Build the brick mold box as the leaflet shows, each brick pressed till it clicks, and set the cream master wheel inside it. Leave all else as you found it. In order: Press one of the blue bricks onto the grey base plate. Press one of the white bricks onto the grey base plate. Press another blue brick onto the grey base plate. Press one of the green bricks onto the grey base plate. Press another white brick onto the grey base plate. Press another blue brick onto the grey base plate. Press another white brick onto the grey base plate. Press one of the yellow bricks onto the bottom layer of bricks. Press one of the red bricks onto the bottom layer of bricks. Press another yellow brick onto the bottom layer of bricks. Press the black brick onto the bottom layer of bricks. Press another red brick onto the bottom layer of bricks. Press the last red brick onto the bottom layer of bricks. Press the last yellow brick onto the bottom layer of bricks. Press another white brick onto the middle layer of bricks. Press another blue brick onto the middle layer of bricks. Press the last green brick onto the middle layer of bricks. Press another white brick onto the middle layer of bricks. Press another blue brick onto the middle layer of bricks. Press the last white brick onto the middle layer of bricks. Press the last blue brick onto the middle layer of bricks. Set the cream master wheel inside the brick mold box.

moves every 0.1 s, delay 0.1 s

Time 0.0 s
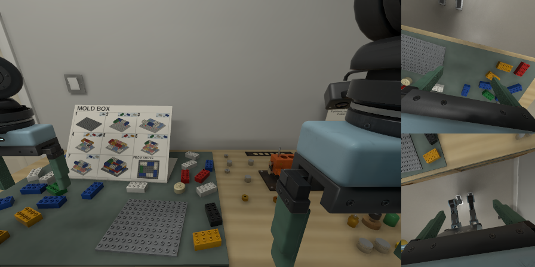C520 R533542274501600500600499500110e606511268 L414555319500600500400500501110e374523257 E500520

hold
R500498500e499502503 L500498500
R500494500e496506510 L500494500e499504504
R500488499e494506513 L500488500e500505506
R500483500e492502513 L500483500e501500506
R500478500e492497511 L500477499501500500500e502493505
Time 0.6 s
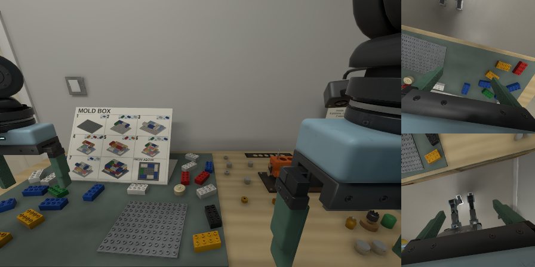C520 R533541274501600500600499500110e605516272 L414555320500600500400500501110e374527259 E500520

R500474500501500500500e491492509 L500472500e503490505
R500474499e492489506 L500473500e504488506
R500476499e495484502 L500476500e504486504
R500478500e498481498 L500478500e503484502
R500480500e500481497 L500480500e502484501
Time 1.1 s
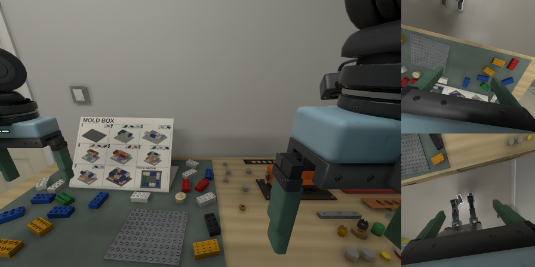C520 R533540277501600500600499500110e601522278 L414553323501600501400501501110e375533265 E500520

R500480500e500480496 L500479499e502481500
R500480500e500479496 L500479500e502480499
R500479500e500479496 L500479500e502479498
R500479500e501479496 L500479500e502479498
R500478499e500478495 L500478499501500500500e502478498
